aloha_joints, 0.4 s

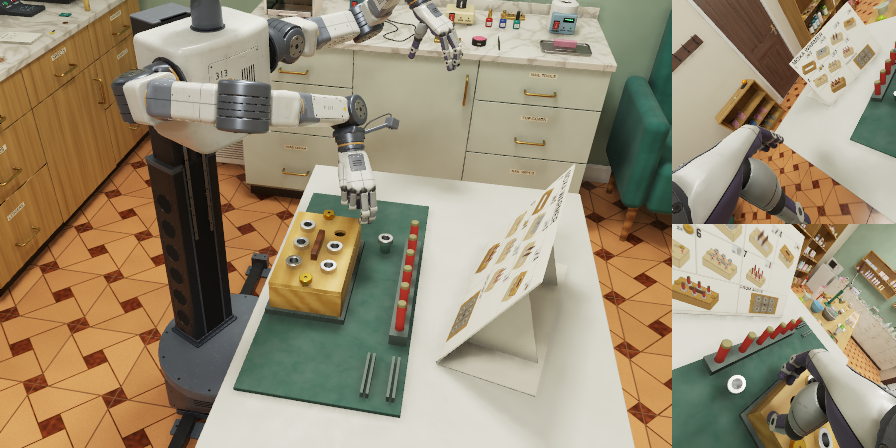R joints 105 5 -112 102 74 -93 135, 501 8 987, 0 0 -100, 78 -62 0, 46, tips 15 16 124, 24 77 125, 6 77 125, -10 39 64, -22 40 57. L joints -2 82 43 122 87 -96 26, 403 424 1193, 0 0 -100, -100 0 0, 96, tips 15 12 123, 21 -106 124, 4 -106 125, -13 -107 122, -28 -104 102. Torso joints 718. Base. Camera 1189 -981 1810, -50 64 -58, 78 62 2
[-0.036, 1.434, 0.744, 2.126, 1.510, -1.677, 0.461, 1.00, 0.015, 0.012, 0.123, 0.021, -0.106, 0.124, 0.004, -0.106, 0.125, -0.013, -0.107, 0.122, -0.028, -0.104, 0.102, 1.837, 0.089, -1.949, 1.783, 1.296, -1.626, 2.354, 0.48, 0.015, 0.016, 0.124, 0.024, 0.077, 0.125, 0.006, 0.077, 0.125, -0.010, 0.039, 0.064, -0.022, 0.040, 0.057, 0.718, 0.000, 0.000, 0.000]

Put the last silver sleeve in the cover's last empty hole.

[-0.035, 1.434, 0.746, 2.128, 1.512, -1.678, 0.463, 1.00, 0.015, 0.012, 0.123, 0.021, -0.106, 0.124, 0.004, -0.106, 0.125, -0.013, -0.107, 0.122, -0.028, -0.104, 0.102, 1.741, -0.018, -2.004, 1.569, 1.206, -1.502, 2.222, 0.48, 0.015, 0.015, 0.124, 0.024, 0.077, 0.125, 0.006, 0.078, 0.125, -0.010, 0.040, 0.065, -0.022, 0.040, 0.059, 0.718, 0.000, 0.000, 0.000]
